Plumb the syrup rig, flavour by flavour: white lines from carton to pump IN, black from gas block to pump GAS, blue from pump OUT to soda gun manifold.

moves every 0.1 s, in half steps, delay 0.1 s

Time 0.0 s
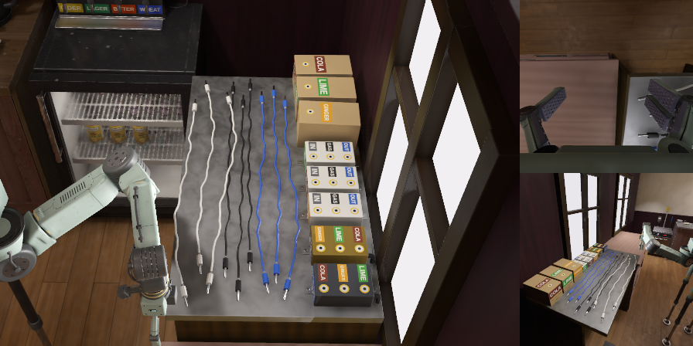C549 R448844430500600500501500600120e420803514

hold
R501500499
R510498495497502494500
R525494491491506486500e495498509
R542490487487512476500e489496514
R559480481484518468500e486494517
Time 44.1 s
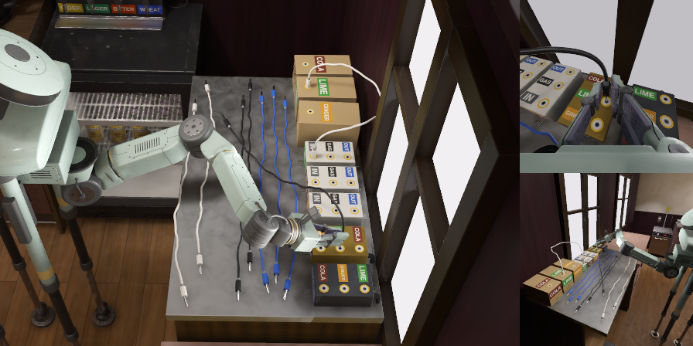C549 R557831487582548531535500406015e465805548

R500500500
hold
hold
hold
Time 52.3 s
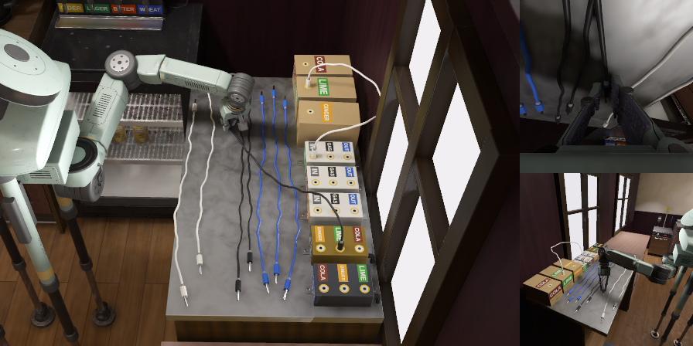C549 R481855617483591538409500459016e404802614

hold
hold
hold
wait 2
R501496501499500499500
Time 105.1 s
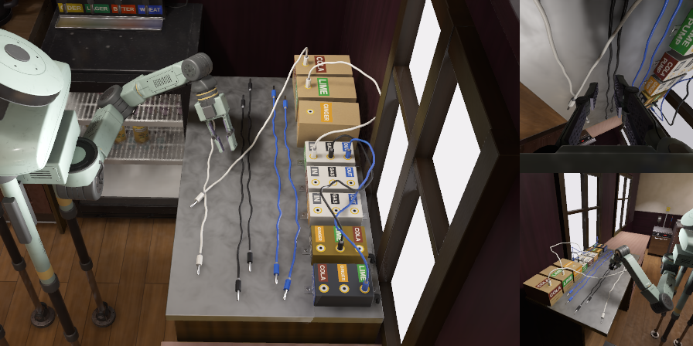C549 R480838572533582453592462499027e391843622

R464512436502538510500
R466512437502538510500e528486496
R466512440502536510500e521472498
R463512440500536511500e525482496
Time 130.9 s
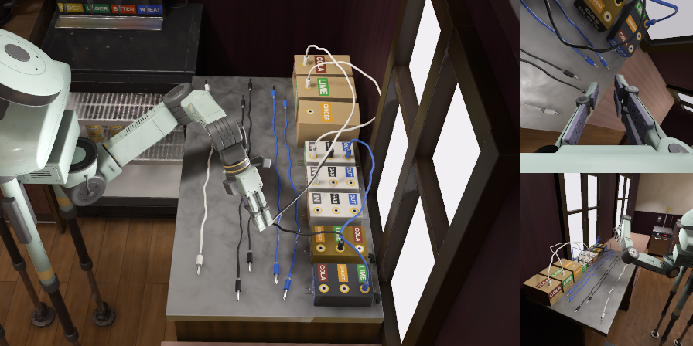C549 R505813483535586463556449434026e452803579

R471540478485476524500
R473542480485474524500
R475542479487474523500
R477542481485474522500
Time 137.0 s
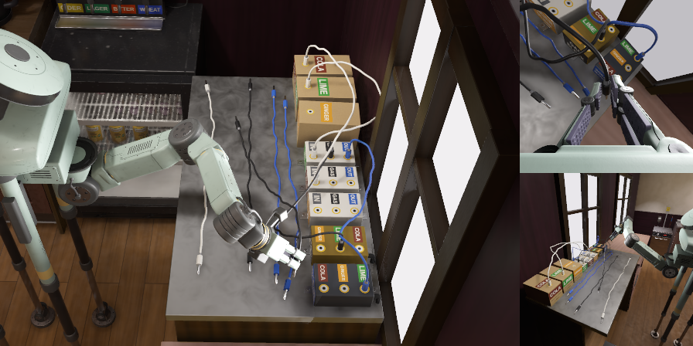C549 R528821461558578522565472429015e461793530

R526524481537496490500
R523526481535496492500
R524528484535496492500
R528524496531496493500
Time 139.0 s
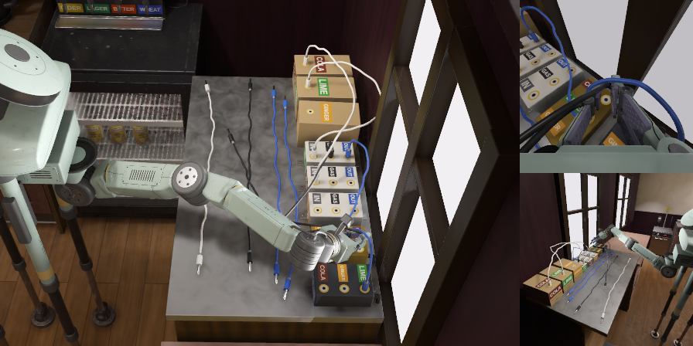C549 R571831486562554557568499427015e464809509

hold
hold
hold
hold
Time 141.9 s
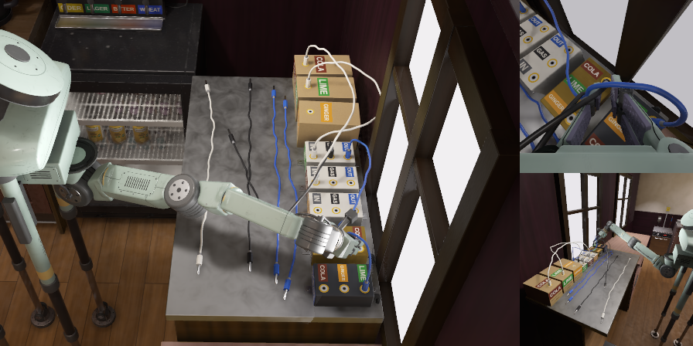C549 R567833483550573546568499427015e461809500

R510500510508500491500
R512502511510500490500
R512504511510500490500
R512504511510500490500
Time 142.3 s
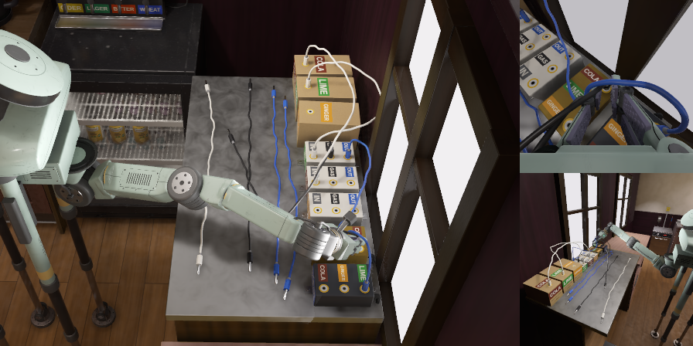C549 R569834484555567550568499427015e462808505

R510504510508500491500
R510504510508500491500
R507506510
R504506507503500497500
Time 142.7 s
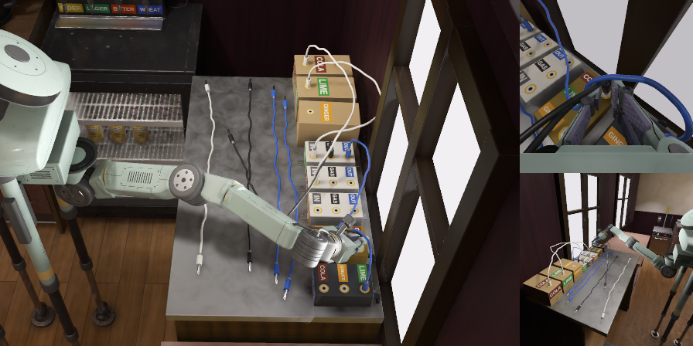C549 R571834486559560554568500426015e463807507

hold
hold
R504504504500492500500
R509504503500486500500
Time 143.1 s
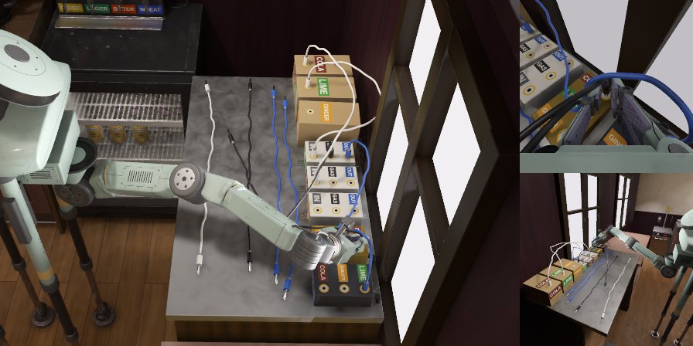C549 R571835486560559555568500426015e463807508

R504506501503486500500
hold
R500504503
hold
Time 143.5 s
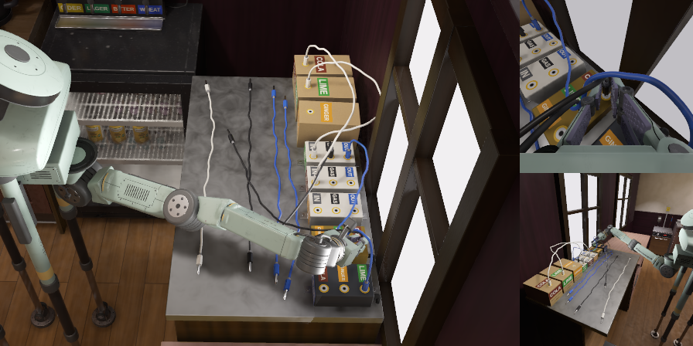C549 R571836486555558560573500432015e460816493

hold
R502512504499498501500
R502522504497498503500e505500515
R502534504496500504500e514498526
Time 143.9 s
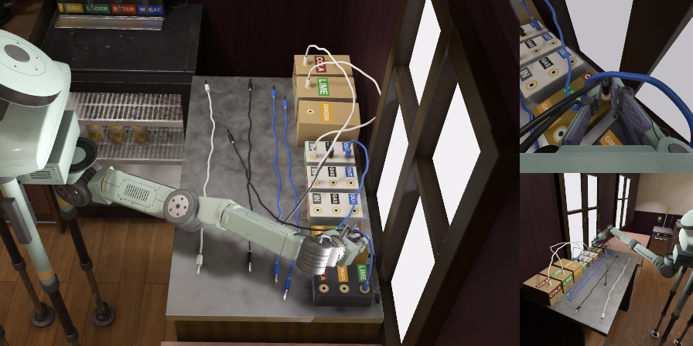C549 R571836486555558560574500432015e460817493

R503542506495500506500e511504524
R503546503e509512514
R503540503497500506500e507510510
R500528503
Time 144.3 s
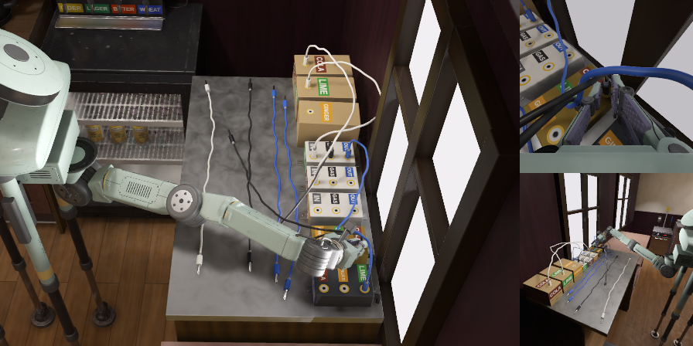C549 R571840486555560559574499432016e462816497

R500518503499500504500
R500510503502500504500
R499502501503500503500
R499500501
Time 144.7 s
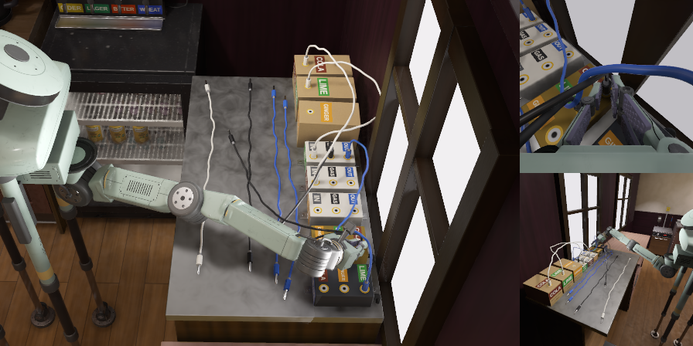C549 R572841486555560558573499432015e462816499

hold
hold
R500500503501500499510
R500502503501500499509
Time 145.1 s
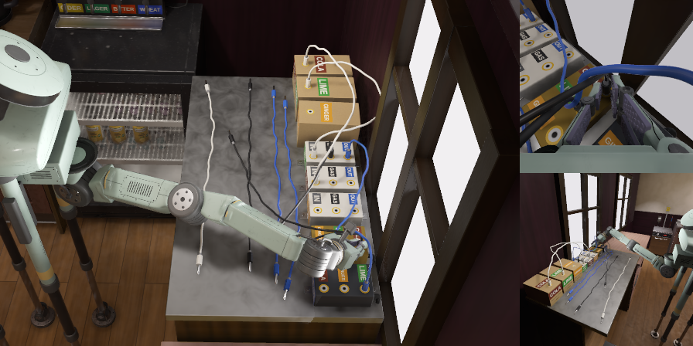C549 R572841486555560558573499432015e462816498

R497500500500500500500
R490500490
R475498474
R462496459
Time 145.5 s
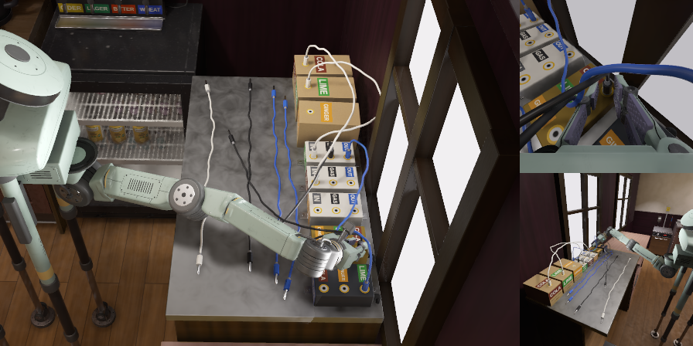C549 R571841486555560559573499432025e463814501

R447494442
R434496430
R427494420
R426494422
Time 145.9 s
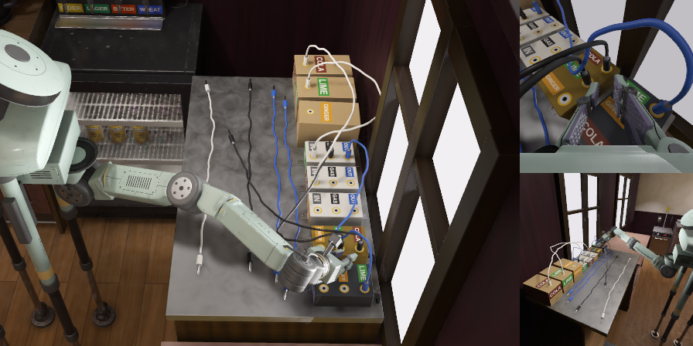C549 R560840474555559558573499432024e461809501

R429492427499500501500
R433484437499502504500
R439468462496504510500
R446454490491508516500
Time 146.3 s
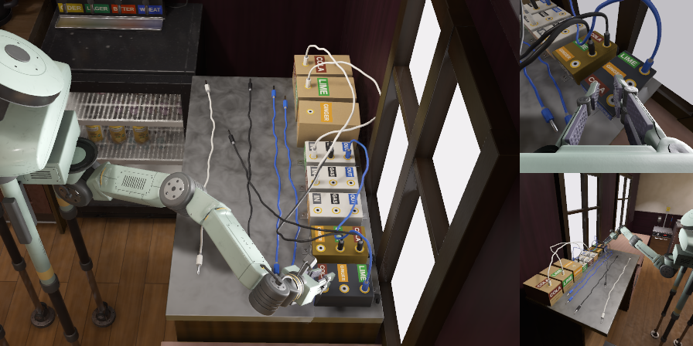C549 R544837458555560558572499431024e458805496

R454440525488512522500
R461436553487516526503
R464440573485518527500
R466452583487520526500
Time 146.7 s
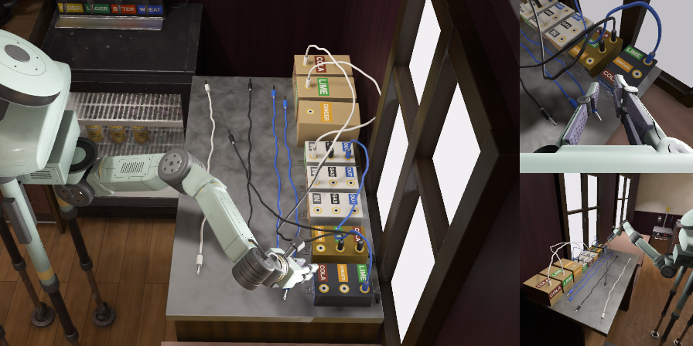C549 R533826461551572548566504425026e457793510

R466464589488524524500e497472632
R465474596488526524500e501498636
R466482603488526524500e500516634
R468490604491528524500e488516626
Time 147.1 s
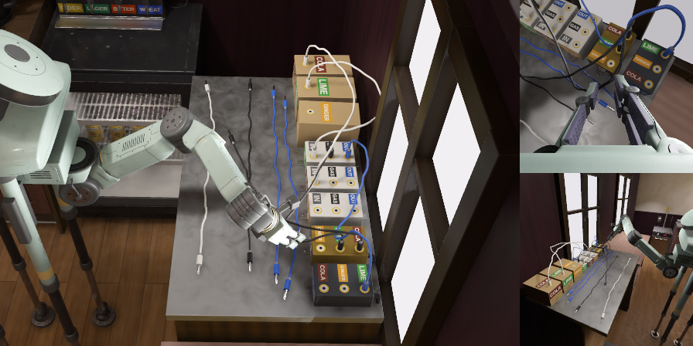C549 R525817480544584532550506414027e456786538

R468496604492530523500e478514619
R469502600494530521500e473518610
R470508598495532520500
R472510597495534520500
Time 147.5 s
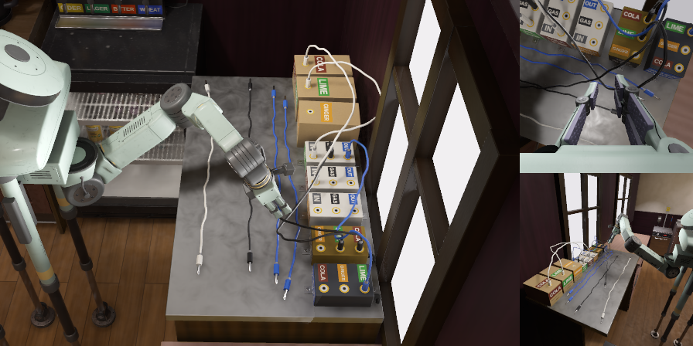C549 R518816502536592518529507404027e452789564

R473512598498534520500
R476514593499532518500e461522573
R476516590499534518500
R474518588500534517500
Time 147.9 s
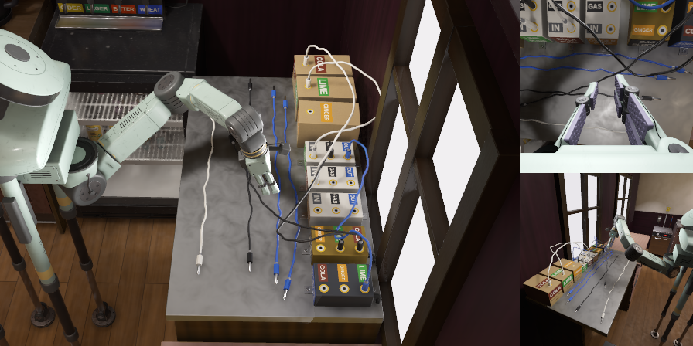C549 R512819522526596508503507400027e445795583

R474520586502534516500
R476520584503534517500e466520545
R477520580505534518500e461504535
R477522580506534517500e457492531
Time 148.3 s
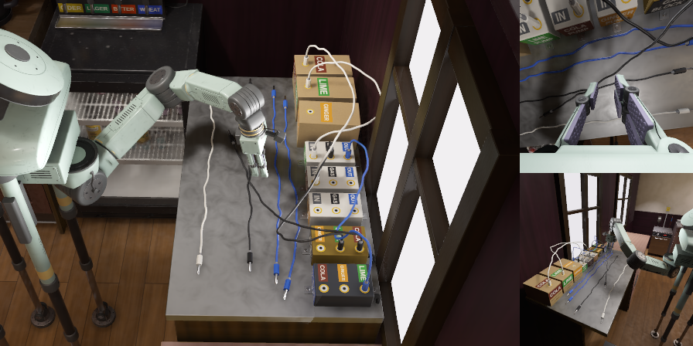C549 R506823541516599503476507403027e437801595

R478520576506534514500e463498528
R478520573508534515500e468498522
R479524571508534515500e467492518
R478524573509534517500e472498518
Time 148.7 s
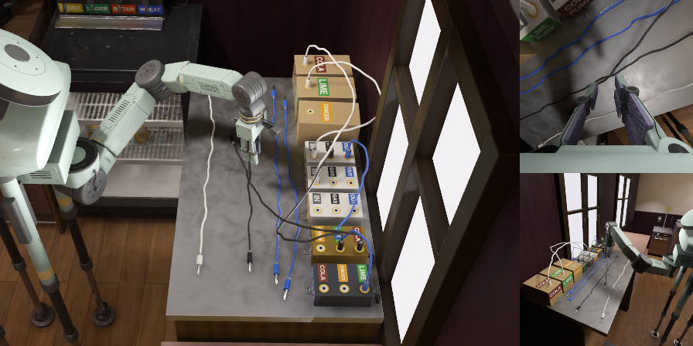C549 R501827558505600504451506413027e428800601

R477524571509534517500e475500515
R479524569510532515500e471488511
R479524566512532514500e475488509
R478524564513532515500
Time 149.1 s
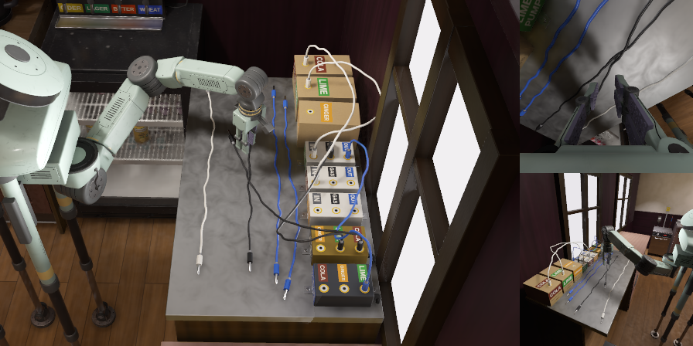C549 R496833573495599511430504429027e422799605

R478526561512532517500
R479526560512532517500
R478526559513532515500e476486505
R477526553515530514500e472476501
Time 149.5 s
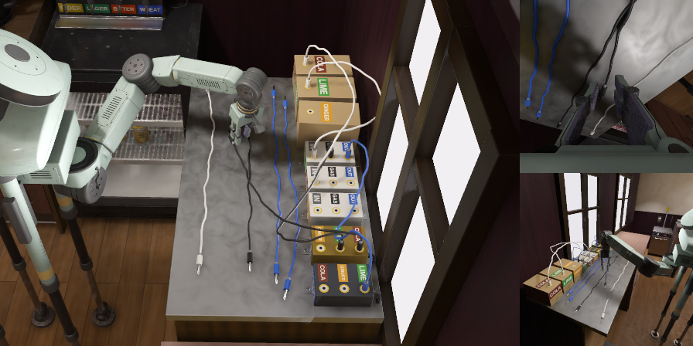C549 R492838587487597522415500448027e418800607

R479524549515526514500
R483522539510522512500
R487516529507516510500
R489510517506510505500
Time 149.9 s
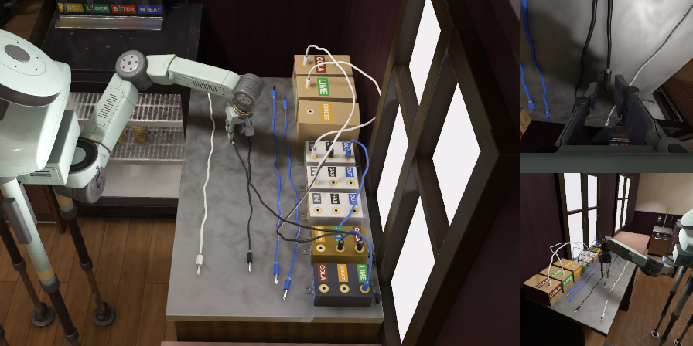C549 R487844597483593534406495466027e413798608

R495504506503506503500
hold
hold
R501508499503498500500
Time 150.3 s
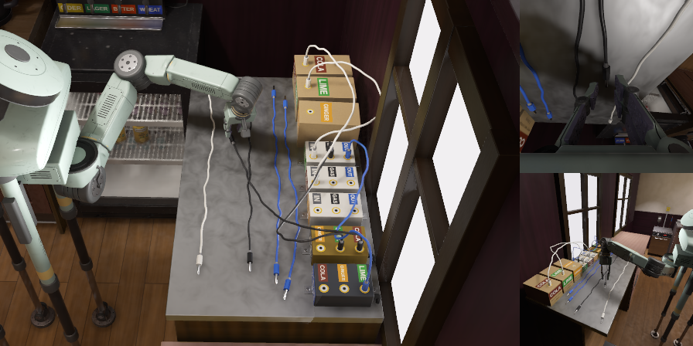C549 R486845600482591537405493471027e412798609

R500518497
R500532494503498500500
R500538494503498503500
R498536496501498501500
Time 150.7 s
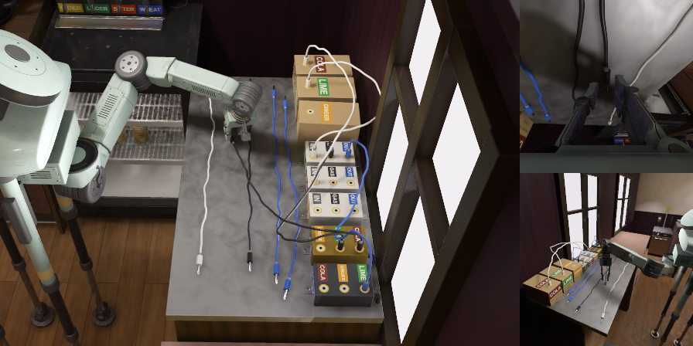C549 R486849599482591538405494470027e413799609

R500528497
R500516500
R500508500501500501500
R500504500
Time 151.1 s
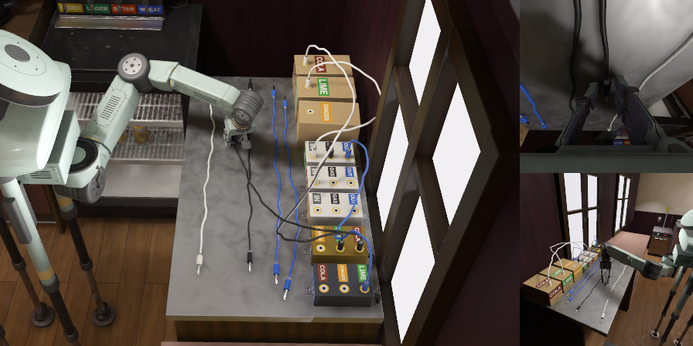C549 R486855599481590539405494469027e414801610

hold
hold
R500502500499500499473
hold
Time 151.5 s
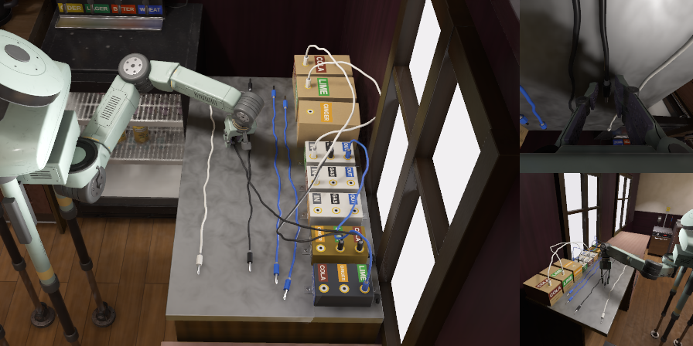C549 R486855599480590539405493469027e414801610

hold
hold
hold
hold
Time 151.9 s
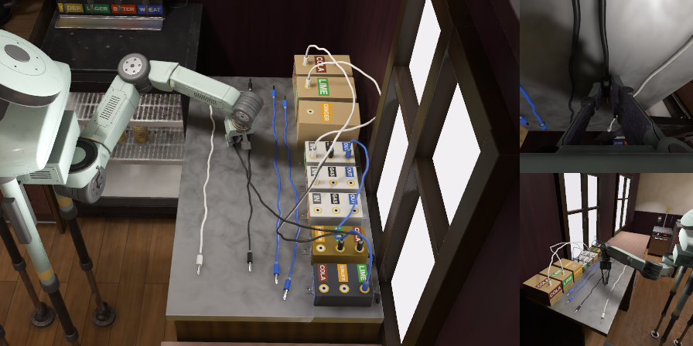C549 R486855598481590539405493469015e414802610

hold
hold
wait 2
R501494501
R503486500500498497500
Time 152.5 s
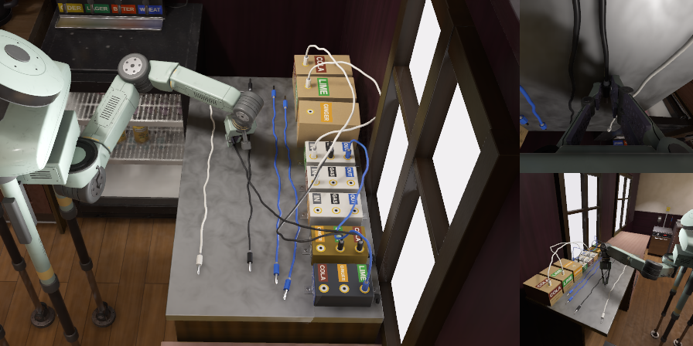C549 R486855599481590539405493469015e414802610

R504474498497496492500
R508462497494494486500
R514452497489490479500
R520448497486488474500
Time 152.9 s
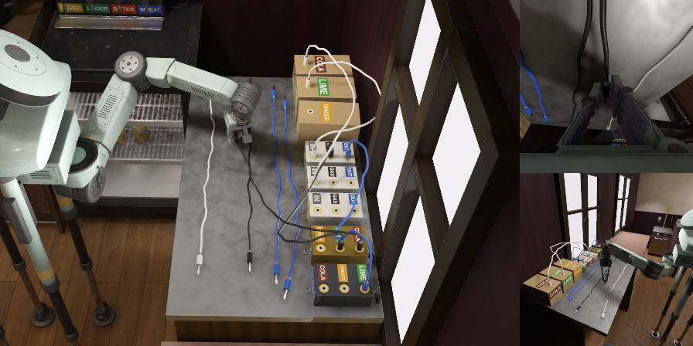C549 R487849598487593535406500466015e412800610

R524446495485488472500
R525446494485488472500
R528444494484486471500
R528444494484486471500
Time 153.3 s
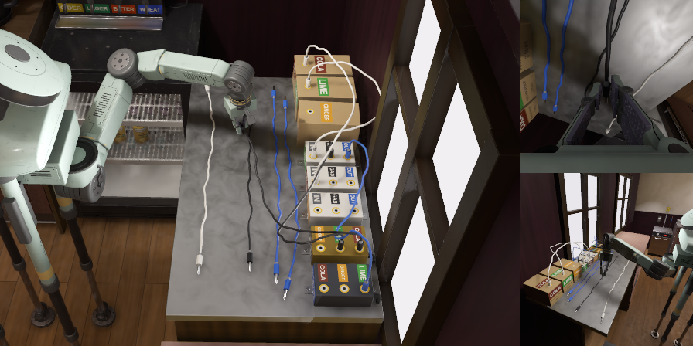C549 R492837597504597524412515456015e407798611

R528444494485484472500
R532442492485484472500
R535442492484484471500
R532444492482484472500
